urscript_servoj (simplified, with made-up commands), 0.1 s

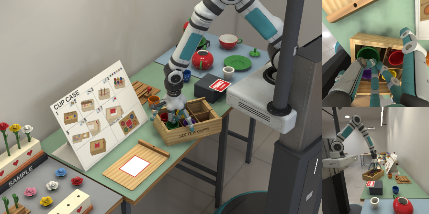R joints -46 34 123 -13 25 125, 370 288 86, 5 -8 -100, 38 -92 10, 0, tips 0 -8 146, 90 -29 145, 6 5 149, -6 6 147, -90 -29 145. Torso joints 753. Base. Camera -849 1550 1435, 58 -56 -59, -70 -71 -1
servoj([-0.8022, 0.5875, 2.1409, -0.2190, 0.4430, 2.1753])
rq_move(254)
set_thumb([0.000, -0.008, 0.146])
set_index([0.090, -0.029, 0.145])
set_middle([0.006, 0.005, 0.149])
set_ring([-0.006, 0.006, 0.147])
set_little([-0.090, -0.029, 0.145])
set_torso([0.753])
set_base([0.000, 0.000, 0.0000])

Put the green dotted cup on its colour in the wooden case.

servoj([-0.8003, 0.6205, 2.1346, -0.2312, 0.4146, 2.1871])
rq_move(255)
set_thumb([0.000, 0.002, 0.141])
set_index([0.089, -0.029, 0.145])
set_middle([-0.005, -0.006, 0.141])
set_ring([0.002, -0.003, 0.141])
set_base([0.000, 0.000, -0.0002])
